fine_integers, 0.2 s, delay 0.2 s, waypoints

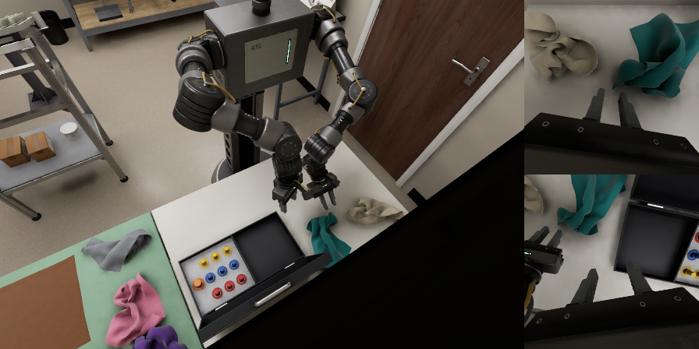R 591 -180 1012, 16 8 -98, 42 -91 0, 51. L 625 15 878, 60 14 -79, -5 -98 -21, 26. Base. Camera 896 -499 1835, -46 30 -84, 49 87 5
59127,-17952,101219,-30174,-6702,-2712,5089,62480,1482,87785,-28026,1741,-9203,2592,0,0,0

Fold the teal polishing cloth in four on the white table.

59100,-17934,101268,-30172,-6702,-2712,5089,64792,1096,86790,-27299,1525,-9113,2592,-4,0,-8
